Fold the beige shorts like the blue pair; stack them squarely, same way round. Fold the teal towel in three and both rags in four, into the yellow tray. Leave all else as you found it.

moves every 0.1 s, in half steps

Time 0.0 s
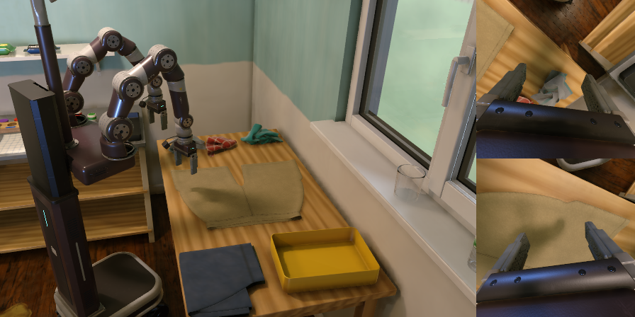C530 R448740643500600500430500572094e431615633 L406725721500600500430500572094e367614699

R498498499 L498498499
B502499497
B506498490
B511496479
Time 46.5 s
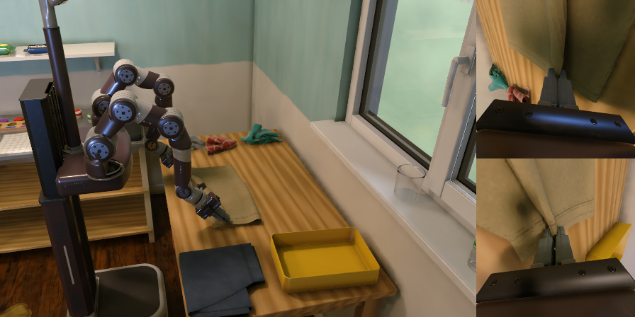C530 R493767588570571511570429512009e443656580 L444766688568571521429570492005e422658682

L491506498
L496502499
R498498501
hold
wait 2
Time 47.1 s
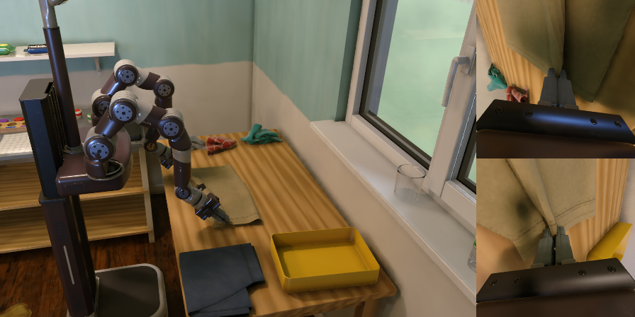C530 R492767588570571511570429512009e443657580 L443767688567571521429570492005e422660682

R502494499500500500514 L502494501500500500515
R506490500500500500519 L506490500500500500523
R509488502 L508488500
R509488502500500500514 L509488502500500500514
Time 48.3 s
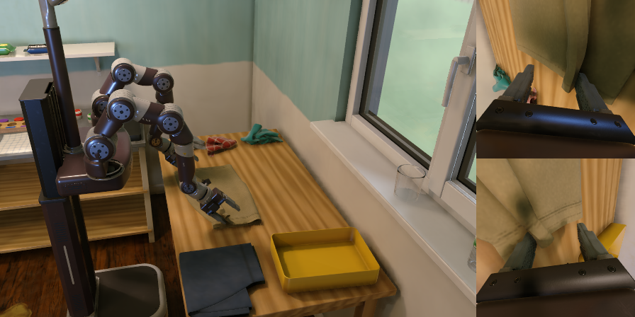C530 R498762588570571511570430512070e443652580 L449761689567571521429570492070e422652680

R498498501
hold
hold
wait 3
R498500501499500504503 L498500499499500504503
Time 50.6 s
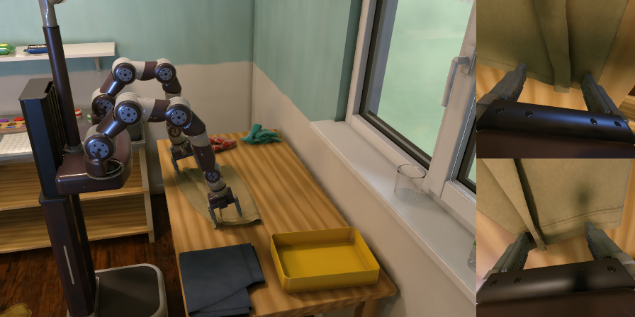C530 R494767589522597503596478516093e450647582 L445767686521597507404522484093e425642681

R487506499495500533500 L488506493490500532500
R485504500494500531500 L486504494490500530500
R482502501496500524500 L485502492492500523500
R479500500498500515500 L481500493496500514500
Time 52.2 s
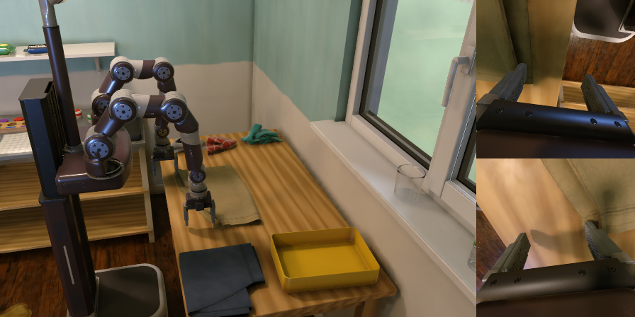C530 R465767583501600500599499516093e447642581 L418768679501600500401501483093e423641681

R487496498 L489496497
hold
hold
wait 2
R498500501
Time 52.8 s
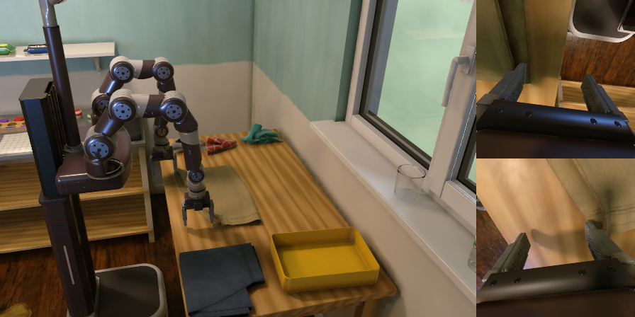C530 R464767583500600500599500516093e446641581 L417767679500600500401500483093e423641681

hold
hold
R499486504500496500500 L502486499500506500500
R498474509500490500497 L504474499500512500497
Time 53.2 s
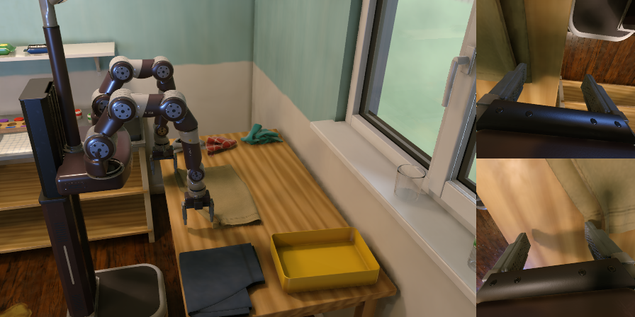C530 R464765584500600500598500519093e446641581 L418765679500600501401500487093e422639681

R494464514500482500507 L510464499498518501507
R491462521500476500505 L519460501498522501500
R492468531500472500500 L532464501500528500500
R491476536500468500490 L544472500501530498496
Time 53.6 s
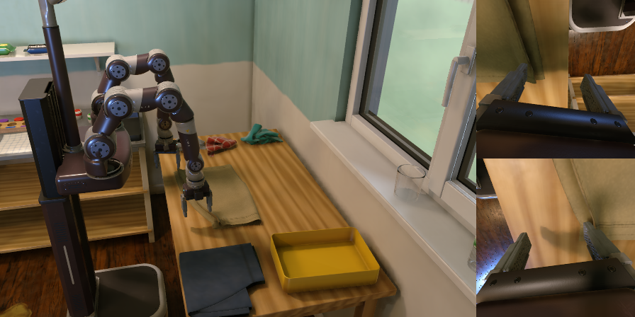C530 R463758590501600500593499537083e442634584 L423758679501600500400501505090e419632679

R491482540500466500497 L558476498501532498500
R491484542501468498500 L566482498501532498495
R490488544501466498500 L572486496501532498500
R488492545501466498497 L571490494501532498500
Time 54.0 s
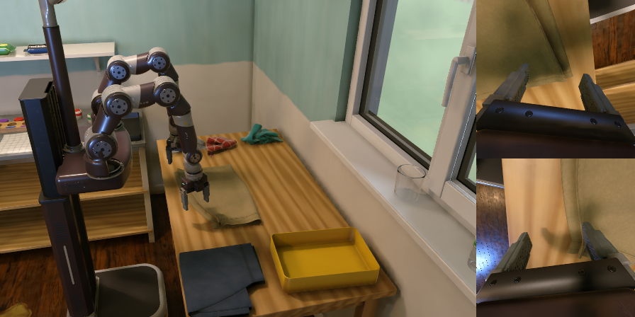C530 R461755599502600500580498560087e439631591 L438754678502600501404502529085e421629675

R488494545499468498500 L568492491501532498500
R489496543499468496507 L563496488501532498500
R491498542501466496500 L563498486503530495503
R490500544499466496500 L563498482503530495500
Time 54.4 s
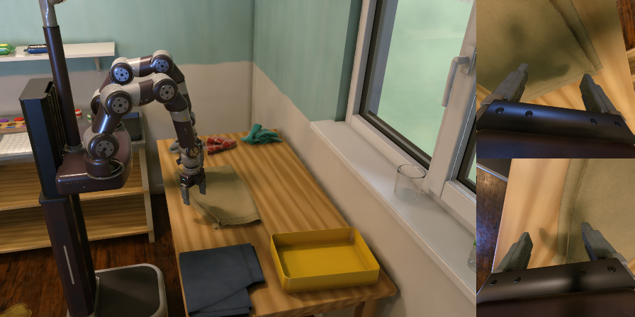C530 R459755609505600500562497578084e435631597 L453754676504600502414503551088e425631672

R490500544499468496500 L565498480503530497495
R490500544498468494500 L566500477503532497494
R492502544498468494500 L567500473503532495500
R492500546499466496500 L567500471501530496500
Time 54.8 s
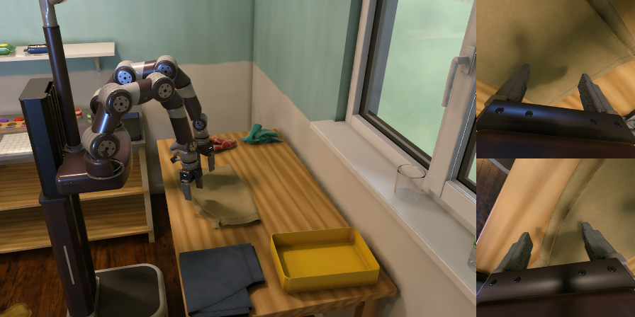C530 R458755619509600499541497591084e432632604 L467754670507600503429503570082e429635668

R492500544499466496503 L565502471501530498500
R492502544499468496500 L565502471503532497500
R492504544499468496495 L564502469503532495503
R492502544501466496494 L562502470503530495500
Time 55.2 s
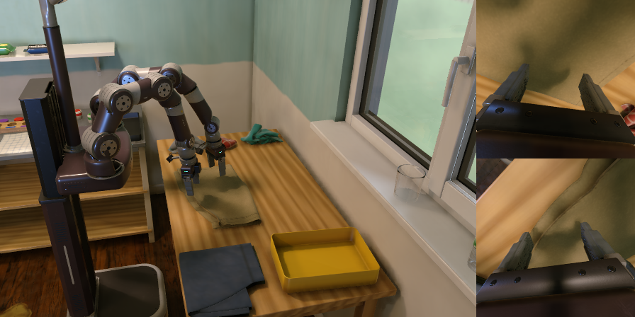C530 R457756629512599501517497599081e429634610 L482755664509600503448502585085e434641663

R491502542501466496500 L563502472503530495496
R493504541498468494500 L563504472503532495500
R493510540497470497500 L559510475503528497500
R494516537499474496500 L558518477501526498500
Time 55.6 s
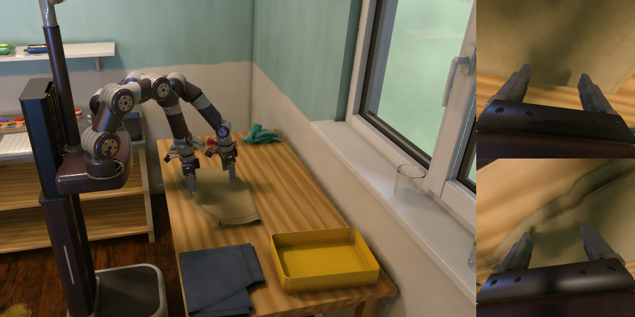C530 R456758638515599502493499600081e426636615 L495757658511599503468501595081e438650660

R495532533499478498500 L550534479501522498500
R496542528499482498500 L541548482501516498500
R496538522500490500500 L532544487501510498500
R496528514500494500500 L521530492501506498500
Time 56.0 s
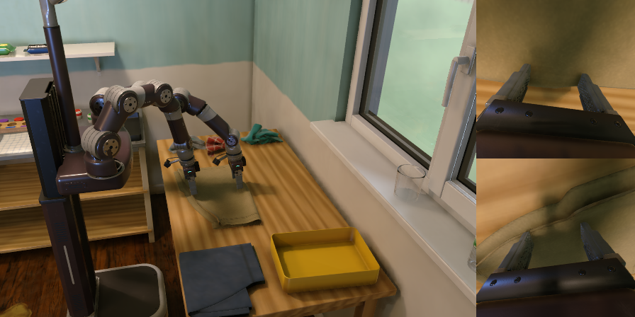C530 R455766644515599503482500598081e427644620 L504766654511599503479500598081e442666658

R498514507500496500500 L509514495499504498500
hold
hold
L498500501
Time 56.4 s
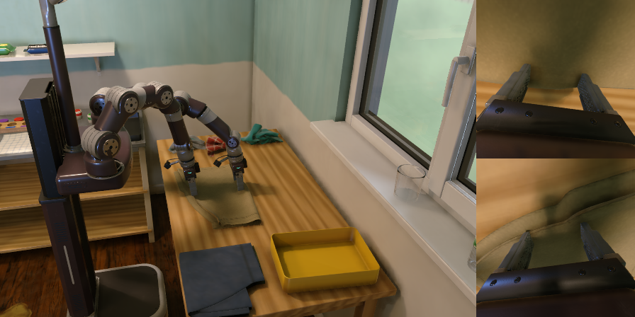C530 R455768645515599503480500598081e427646621 L505767654512599502481500598081e442669657

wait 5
R498498499
hold
hold
R501498498
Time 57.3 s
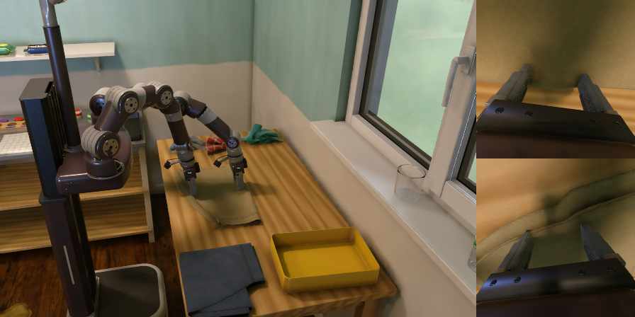C530 R455767645515599503480500598081e427646621 L505768654512599502481500598081e442669657

R504500499
R506502500499500498500
R507504502
R502506501
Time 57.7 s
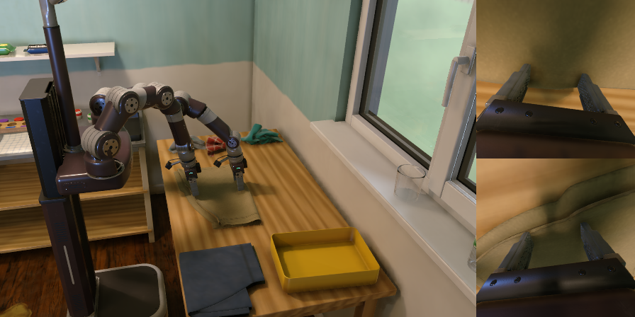C530 R457768645515599503480500598081e428647621 L505768654512599502481500598081e442669657

R500508500
R499506498
R499504498
R498502499
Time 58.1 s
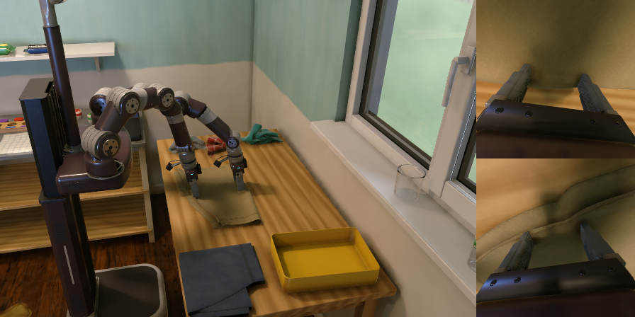C530 R457770645515599503480500598081e428649622 L505768654512599502481500598081e442669657

hold
hold
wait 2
R496498499
R493500498
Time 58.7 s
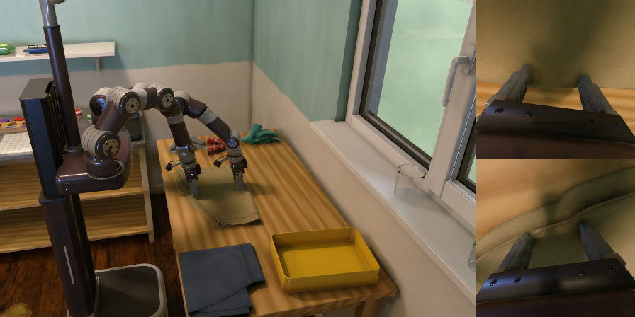C530 R456770645515599503480500598081e428649622 L505768654512599502481500598081e442669657

R491500496
R491498496502500499500
R489498497
R489498497
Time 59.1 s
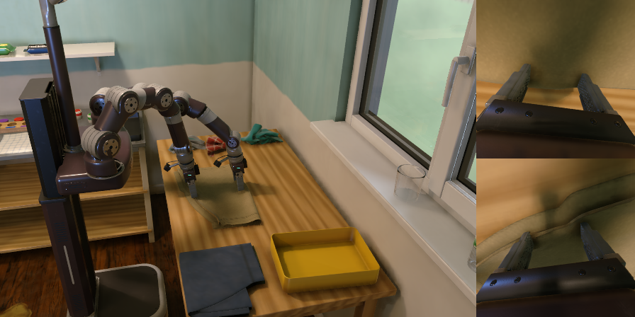C530 R455770644516599504480499598081e427649621 L505768654512599502481500598081e442669657

R489498497
R489500497
R489500497
R489500497
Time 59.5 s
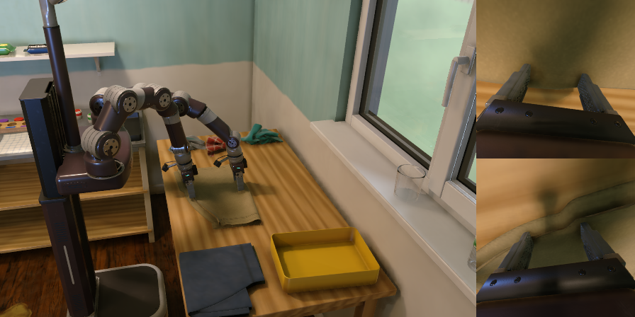C530 R453770644516599504480500598081e425648621 L505768654512599502481500598081e442669657

R491498498
R493498498
R493500498
R496500499
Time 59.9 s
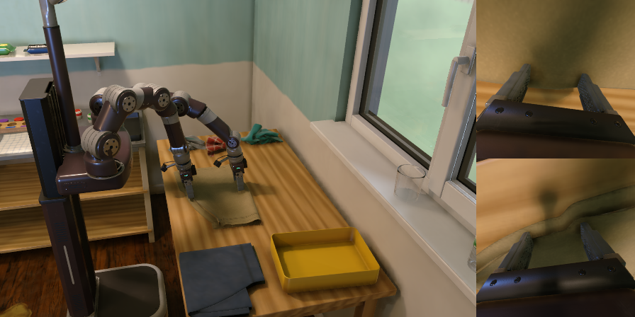C530 R451770644516599504480500598081e424648621 L505768654512599502481500598081e442669657

hold
hold
R500494500
R500492500500498500500
R502490499
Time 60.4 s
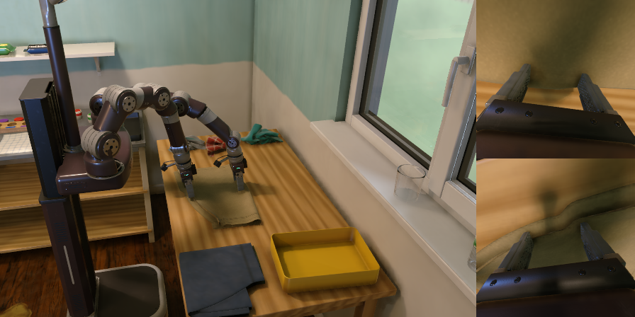C530 R452769644516599504480500598081e424648621 L505768654512599502481500598081e442669657

R506490498
R511492501
R516496504
R518498503
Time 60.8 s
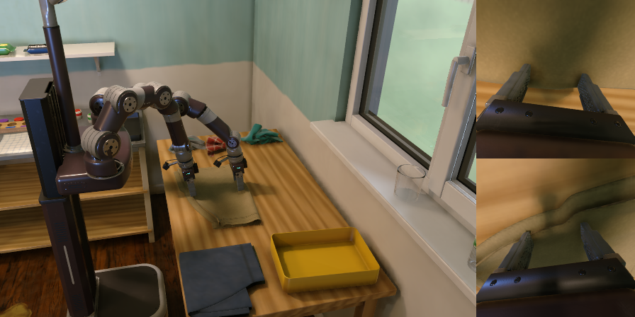C530 R454768644515599504479500598081e426647621 L505768654512599502481500598081e442669657

R515500502
R509504502
R504506501
R500508500
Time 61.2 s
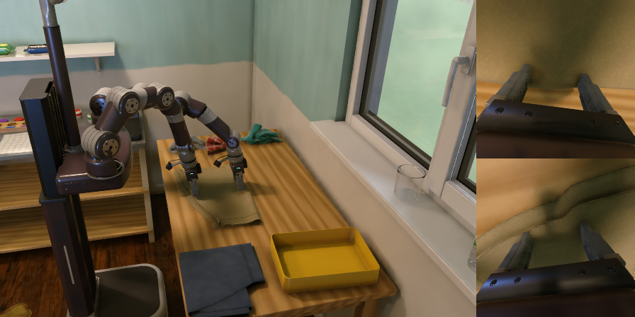C530 R457769645515599504479500598081e428648621 L505768654512599502481500598081e442669657

R500508500
hold
hold
hold
hold
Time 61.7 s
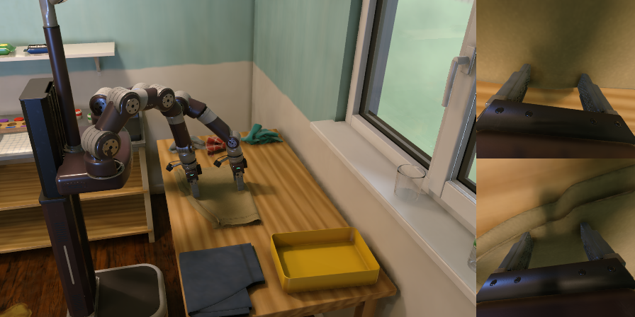C530 R457770645515599504479500598081e428649621 L505768654512599502481500598081e442669657

R498500499
hold
hold
R498502499
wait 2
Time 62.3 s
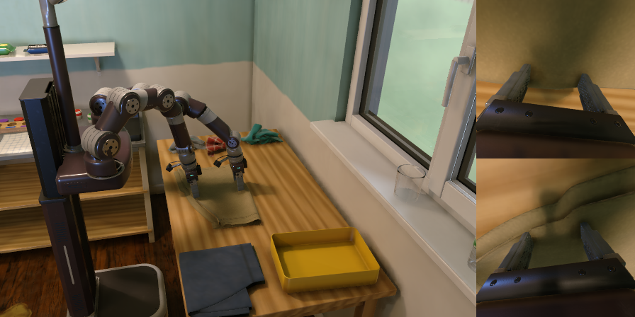C530 R457771645515599504479500598080e428650621 L505768654512599502481500598081e442669657

R496500499
R491500498
R491500496
R491500496
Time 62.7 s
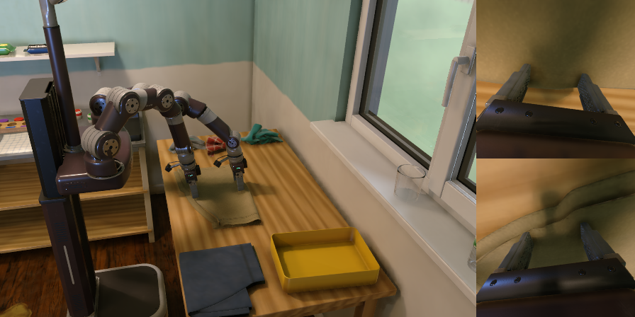C530 R456771645515599504479500598081e428650621 L505768654512599502481500598081e442669657

R489500497
R489500499
R491502496
R491502496
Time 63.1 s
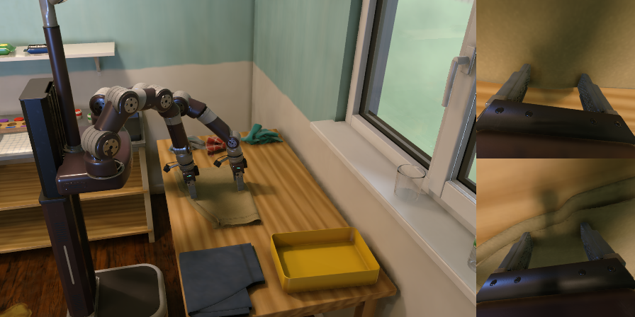C530 R454771644516599504479500598081e426650621 L505768654512599502481500598081e442669657

R489502497
hold
hold
hold
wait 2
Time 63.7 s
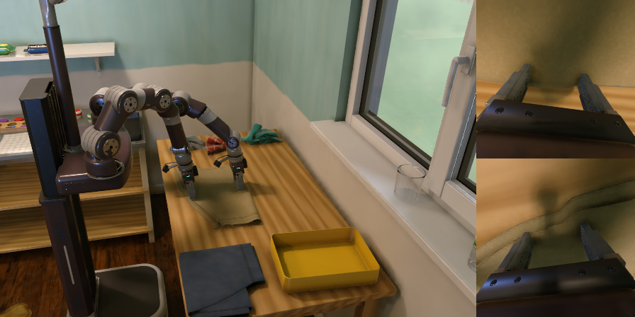C530 R453771644516599504480499598081e426650621 L505768654512599502481500598081e442669657

R495504497 L498502501
L498506501
R497504497 L500506500
R498506499 L499506498
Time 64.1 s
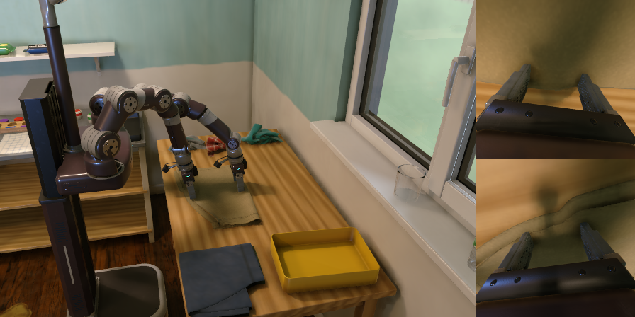C530 R453771644516599504480499598081e426650621 L505769654512599502480500598081e442671658

L499506498
L500506500
L498506501
R497506497498500501490 L498506501500500500490
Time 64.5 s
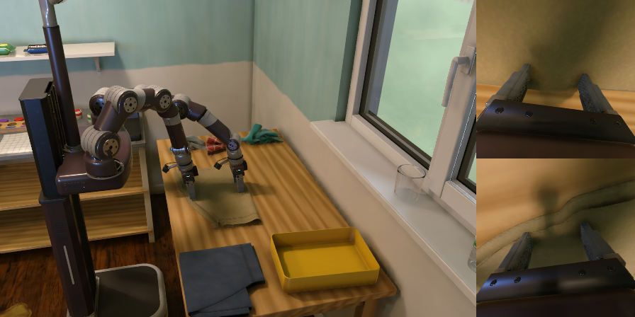C530 R453772644516599504480499598081e426650621 L505771654512599502480500598081e442673657

R497506497498500501490 L500508500
hold
R497506497
R497506497500500500490 L498506501500500500490
